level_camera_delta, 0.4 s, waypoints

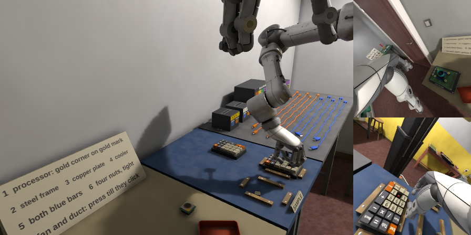R 371 492 763, 0 100 0, 75 0 -66, 12, tips 16 31 122, 18 71 124, 7 47 79, -11 43 70. L 115 20 292, 0 100 0, 95 0 32, 104, tips 9 10 133, 25 -112 135, 6 -113 135, -11 -113 131. Base. Camera 542, -2 36 93, 100 4 0

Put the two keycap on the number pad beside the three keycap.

R369500399500493500500t500500500i500499500m500500500r500500500 L499500500500500500500 B500500500
